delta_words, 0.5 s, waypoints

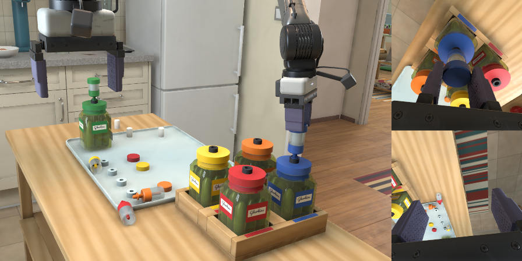R -162 139 607, 0 100 0, -87 0 -49, 94. L 236 273 896, 8 100 -5, -52 0 -86, 38. Base. Camera 1330, 1 32 95, 100 -4 0

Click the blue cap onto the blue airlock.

R right 0 L right 1 down 1 near 1 tipaway 3 tipleft 5 close 10
